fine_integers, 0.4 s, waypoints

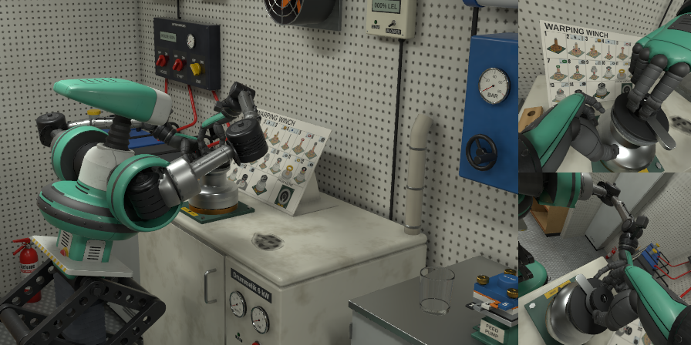R 477 103 1009, 0 1 -100, -39 92 1, 41, tips 15 18 124, 24 74 125, 6 74 125, -10 42 56, -22 42 51. L 477 173 946, -2 -72 -70, -100 1 2, 44, tips 15 -6 124, 15 -87 125, 7 -43 74, -10 -40 66, -21 -39 60. Base. Camera -661 -1765 1595, 55 78 -29, 82 -58 0
47664,10309,100948,-6211,30766,96,4101,1549,1784,12407,2380,7383,12546,635,7387,12516,-999,4228,5613,-2168,4165,5130,47671,17331,94646,17410,-17452,7160,4439,1468,-593,12405,1525,-8716,12508,651,-4347,7425,-952,-4006,6568,-2135,-3898,5976,0,0,0

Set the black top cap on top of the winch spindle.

48001,10326,100900,7676,30288,320,2655,1603,3257,12146,2269,6644,12427,611,6702,12332,-1045,4180,5655,-2102,4078,5210,47713,17400,94636,17412,-17451,7163,4436,1465,-604,12407,1530,-8722,12505,652,-4348,7436,-959,-4031,6525,-2073,-3873,5944,1,-4,-4
